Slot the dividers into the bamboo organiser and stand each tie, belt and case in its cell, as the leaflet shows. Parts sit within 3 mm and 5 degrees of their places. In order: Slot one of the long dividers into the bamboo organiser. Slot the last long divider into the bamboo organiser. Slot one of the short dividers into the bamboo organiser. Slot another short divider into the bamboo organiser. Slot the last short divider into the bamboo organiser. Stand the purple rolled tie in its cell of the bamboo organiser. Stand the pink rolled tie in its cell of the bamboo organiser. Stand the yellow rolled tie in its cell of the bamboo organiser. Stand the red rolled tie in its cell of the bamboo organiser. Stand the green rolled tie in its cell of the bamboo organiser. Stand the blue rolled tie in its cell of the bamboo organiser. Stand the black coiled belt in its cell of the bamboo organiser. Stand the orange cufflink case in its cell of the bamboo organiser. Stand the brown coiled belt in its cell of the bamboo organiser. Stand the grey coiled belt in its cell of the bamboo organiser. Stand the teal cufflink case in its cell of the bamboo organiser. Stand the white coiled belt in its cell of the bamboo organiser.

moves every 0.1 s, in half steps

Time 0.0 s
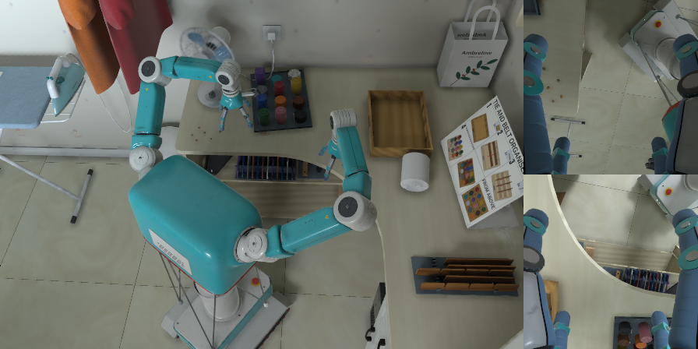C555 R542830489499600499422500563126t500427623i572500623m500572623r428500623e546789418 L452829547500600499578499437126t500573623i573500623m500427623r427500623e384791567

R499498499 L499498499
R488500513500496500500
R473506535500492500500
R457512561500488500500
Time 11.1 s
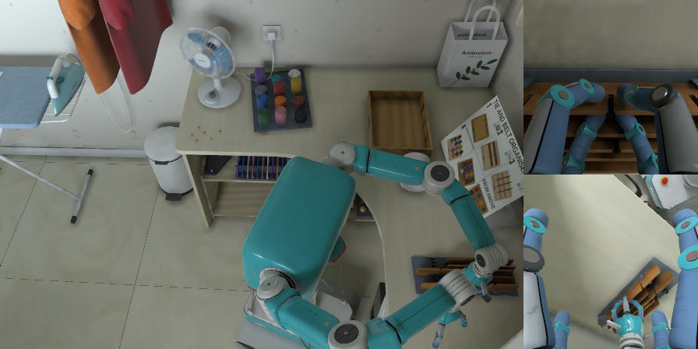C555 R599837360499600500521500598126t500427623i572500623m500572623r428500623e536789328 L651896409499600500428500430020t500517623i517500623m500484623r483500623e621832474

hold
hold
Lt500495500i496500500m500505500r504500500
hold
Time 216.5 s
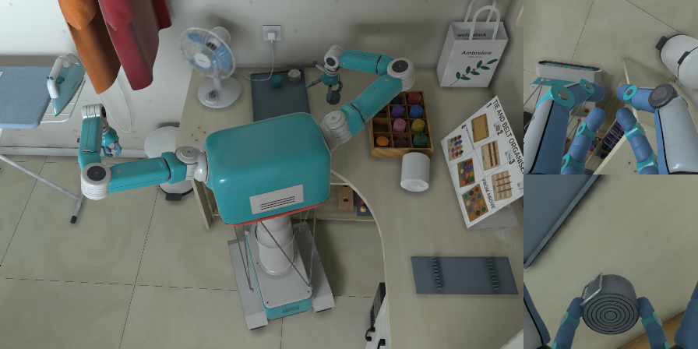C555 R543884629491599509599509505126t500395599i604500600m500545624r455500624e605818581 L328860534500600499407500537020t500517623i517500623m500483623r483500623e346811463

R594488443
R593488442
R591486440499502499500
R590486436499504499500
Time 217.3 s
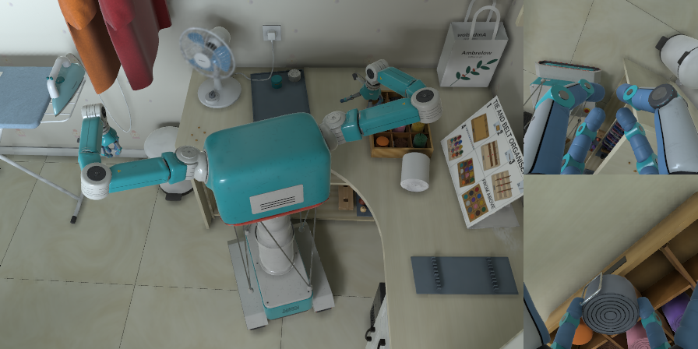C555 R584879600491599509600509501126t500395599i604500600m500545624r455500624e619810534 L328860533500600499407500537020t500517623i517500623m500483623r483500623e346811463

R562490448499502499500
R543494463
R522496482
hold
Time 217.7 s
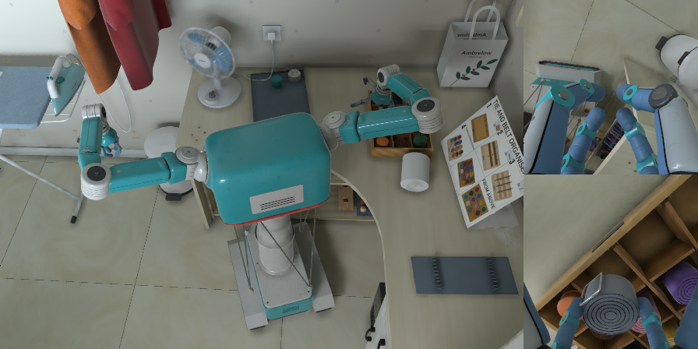C555 R592879594491599509600509500126t500395599i604500600m500545624r455500624e617809522 L328860533500600499407500537020t500517623i517500623m500483623r483500623e346811463

R500496500
hold
R501500499
R500514497499500499500
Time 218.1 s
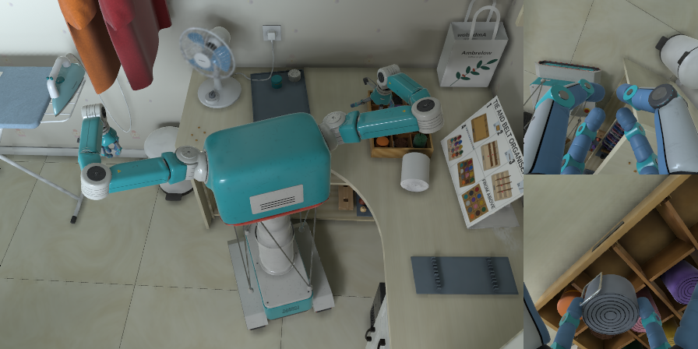C555 R592879594491599509600509500126t500395599i604500600m500545624r455500624e617809522 L328860533500600499407500537020t500517623i517500623m500483623r483500623e346811463

R500532497
R500546497497502500500
R500552497
R500544497
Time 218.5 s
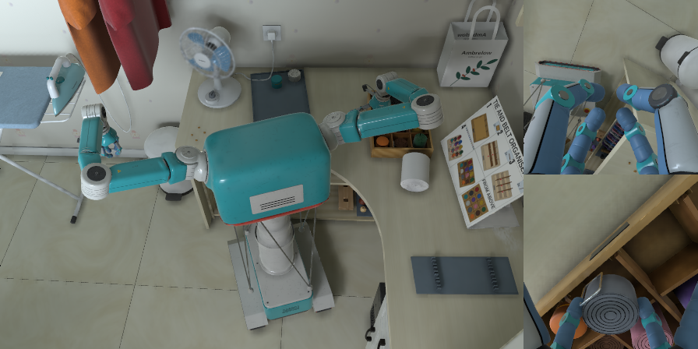C555 R592888593491599507600509499126t500395599i604500600m500545624r455500624e617808526 L328860533500600499407500537020t500517623i517500623m500483623r483500623e346811463

R500528497
R499512499
hold
hold
hold
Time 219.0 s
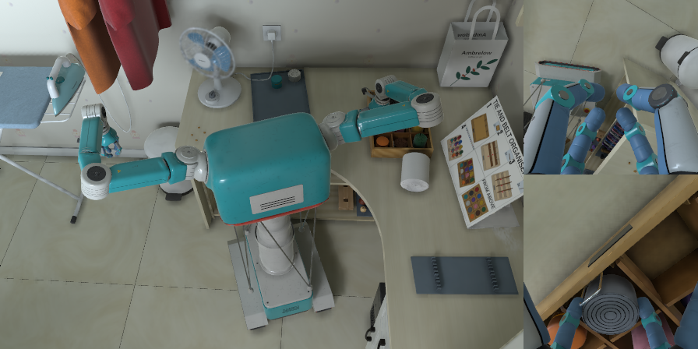C555 R592892593491599508600509499126t500395599i604500600m500545624r455500624e617808527 L328860533500600499407500537020t500517623i517500623m500483623r483500623e346811463

R501514499e503506506
R501530501e505508515
R501534501
R500528500
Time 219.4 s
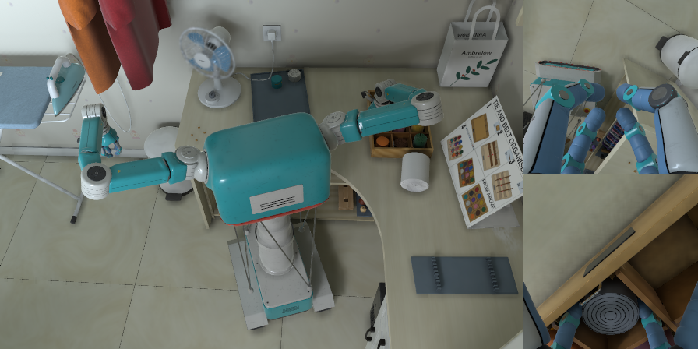C555 R592898593491599507600509499126t500395599i604500600m500545624r455500624e618809530 L328860534500600499407500537020t500517623i517500623m500483623r483500623e346811463

R501514499
hold
R501498499
hold
Rm500504500r496500500
Rm500507500r492500500
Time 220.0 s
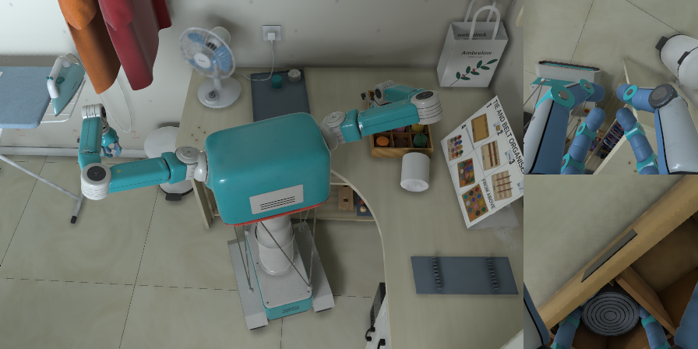C555 R592900593492599507600508499126t500395599i604500600m500546625r453500625e618809531 L328860534500600499407500537020t500517623i517500623m500483623r483500623e346811463

Rm500510500r490500500
Rm500510499r490500499
Rm500510498r490500498
hold
Rr493500497
Rm500508498r494500497
Rr494500497
Rm500508498r493500498
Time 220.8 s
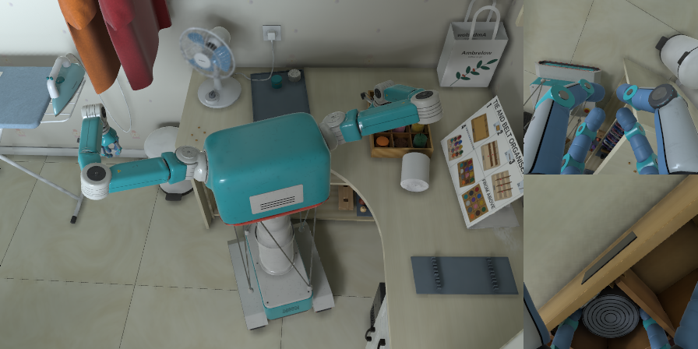C555 R591900594492599508600508499126t500395599i604500600m500548624r453500623e618809532 L328860534500600499407500537020t500517623i517500623m500483623r483500623e346811463

Rr492500500
Rm500508500r493500501
Rr495500501
R504496496500500500500r496500501
R504482496m500507500r496500501
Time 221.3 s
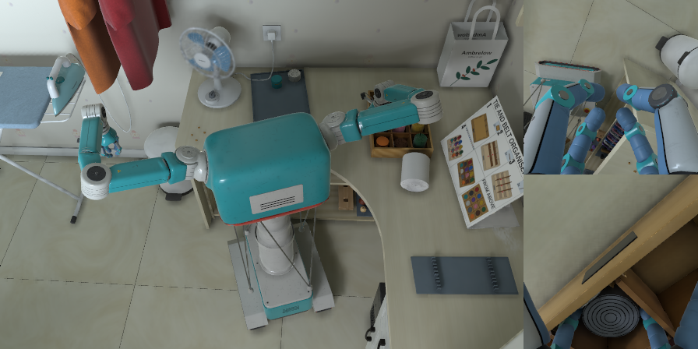C555 R591900594492599507600509499126t500395599i604500600m500549625r451500625e618809532 L328860534500600499407500537020t500517623i517500623m500483623r483500623e346811463

R504466496m500505500
R503456497m500504499
R496454502500498500500m500501499r498500499
R471456517500490500500m500498499r501500499
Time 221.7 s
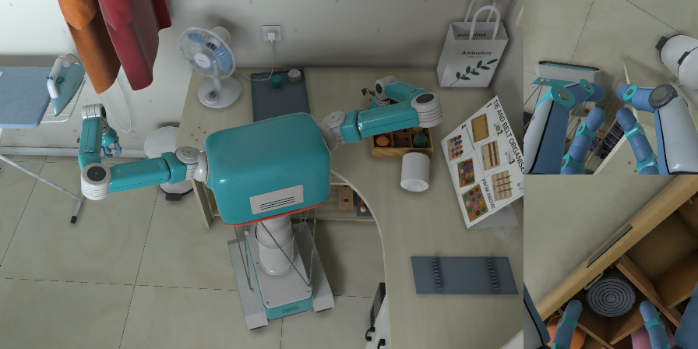C555 R592892593492599507600508499126t500395599i604500600m500552624r448500625e618808528 L328860533500600499407500537020t500517623i517500623m500483623r483500623e346811463

R443460535500482500500m500497499r502500498
R421472549500474500500
R410484556500470500500r501500499
R404490559501470501500
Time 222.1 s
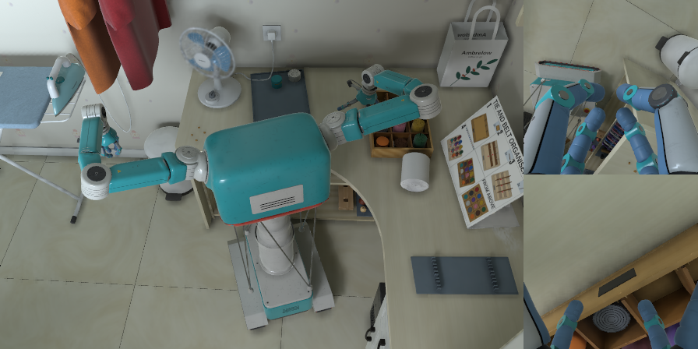C555 R579886601491599506599508514126t500395599i604500600m500549623r450500623e618810542 L328860533500600499407500537020t500517623i517500623m500483623r483500623e346811463

R402492559501470501500
R403494557501470501500
R404494559500470500500
R404494559500468500500e452512611
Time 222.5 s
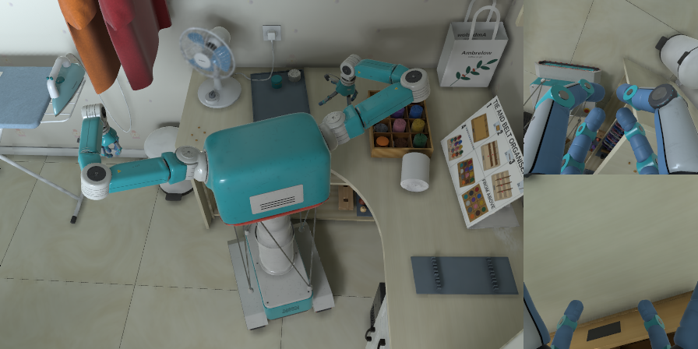C555 R556885615489599504592508538126t500395599i604500600m500549623r451500623e613815566 L328860533500600499407500537020t500517623i517500623m500483623r483500623e346811463

R404494559501468501500e444514604
R406492557501470501500e438514596
R407494556500470500500e434516589
R404494559501468501500e425516583
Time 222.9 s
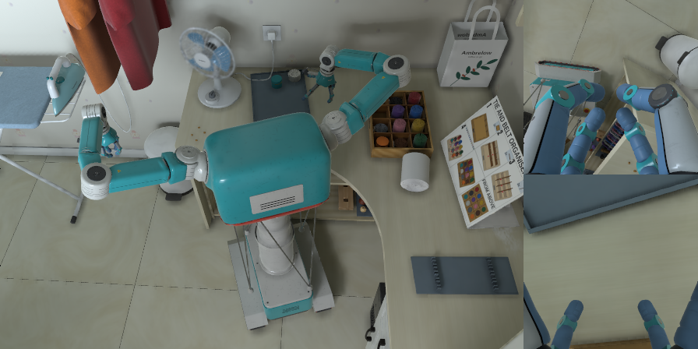C555 R535884628489599501581509559126t500395599i604500600m500549623r451500623e600818587 L328860534500600500407500537020t500517623i517500623m500483623r483500623e346811463

R403494557501468501500e418514576
R404494556503470500500
R406492557501470499500
R406492557500470500500
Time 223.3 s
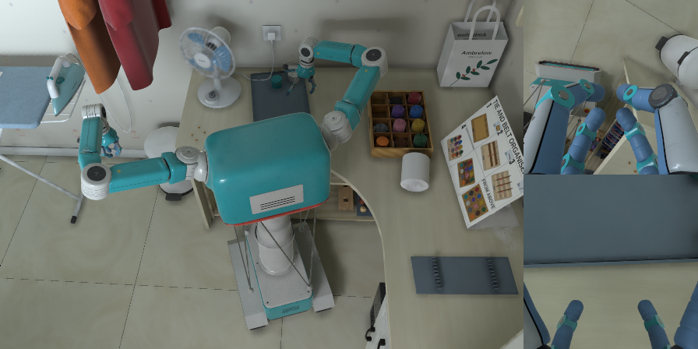C555 R515884640489599499565508576126t500395599i604500600m500549623r451500623e581821603 L328860533500600499407500537020t500517623i517500623m500483623r483500623e346811463

R406494557501470501500
R406494557501470501500
R406494557501470501500
R406498557503470500500
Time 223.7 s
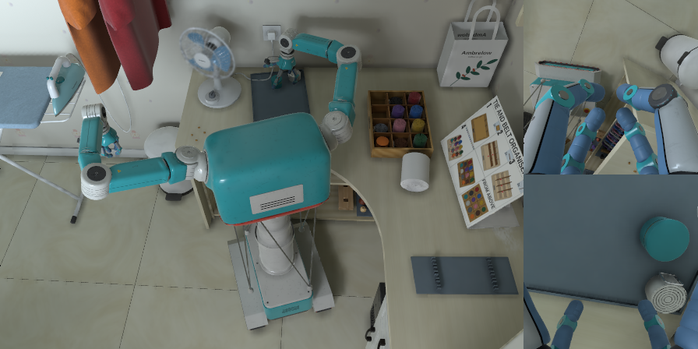C555 R494883653489599495546509588126t500395599i604500600m500549623r451500623e557825611 L328860534500600499407500537020t500517623i517500623m500483623r483500623e346811463

R413506553503472500500
R438516538501478501500
R465522522501488501500
R488516510501496499500
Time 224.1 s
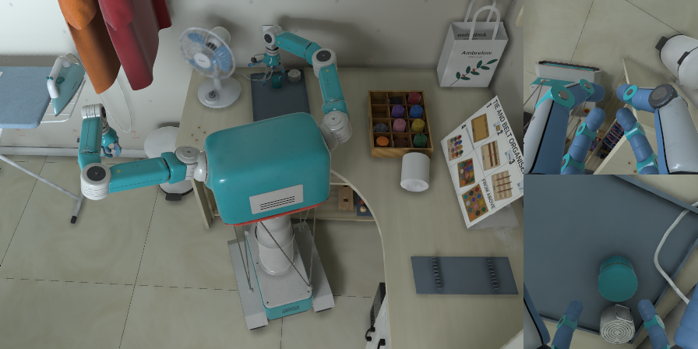C555 R480886661489599494531509595126t500395599i604500600m500549623r451500623e536830613 L328860534500600499407500537020t500517623i517500623m500483623r483500623e346811463

hold
hold
R500496500501500501500
hold
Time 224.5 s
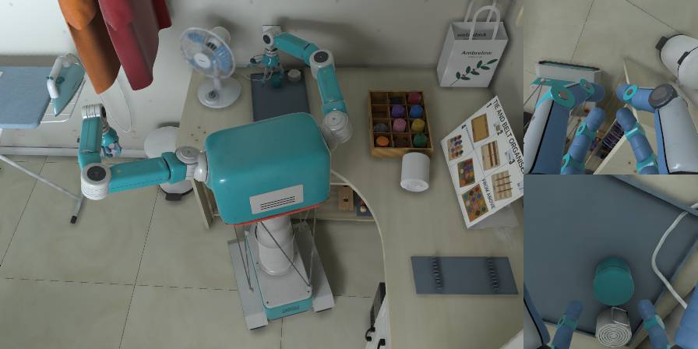C555 R479887662490599495531508595126t500395599i604500600m500549623r451500623e535831612 L328860534500600499407500537020t500517623i517500623m500483623r483500623e346811463

Rm500504500r497500500
hold
Rr497500500
hold
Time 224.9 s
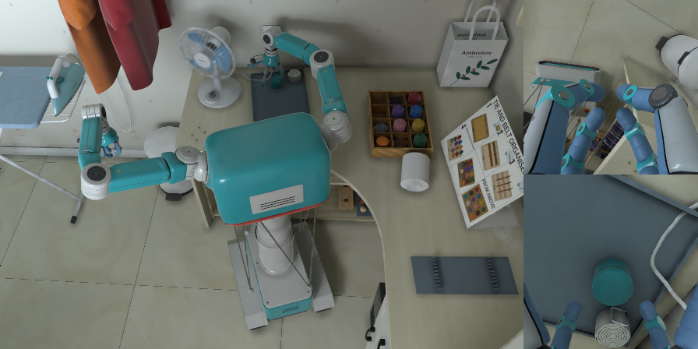C555 R479887662489599495531508595126t500395599i604500600m500552623r448500623e535831612 L328860534500600499407500537020t500517623i517500623m500483623r483500623e346811463

hold
hold
hold
hold
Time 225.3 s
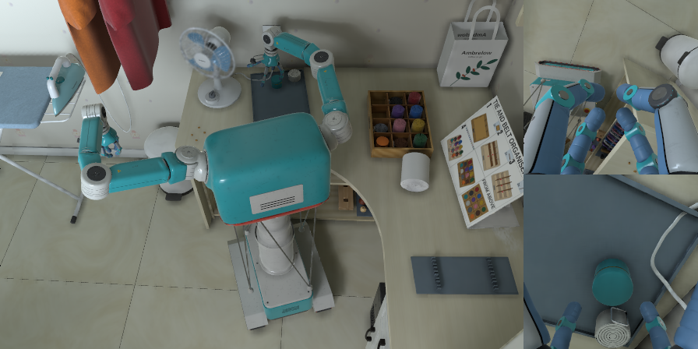C555 R479887662489599495531508595126t500395599i604500600m500553623r448500623e535831612 L328860534500600499407500537020t500517623i517500623m500483623r483500623e346811463

hold
hold
R501512501
R502528504
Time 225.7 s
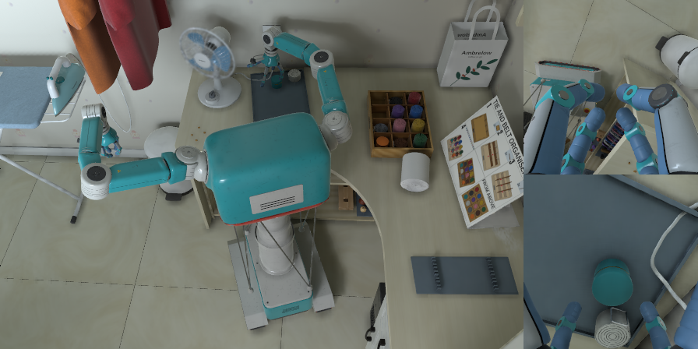C555 R479888662489599495531508595126t500395599i604500600m500553623r448500623e535831612 L328860534500600499407500537020t500517623i517500623m500483623r483500623e346811463

R502536504
R500534503
R500530500
R500522500
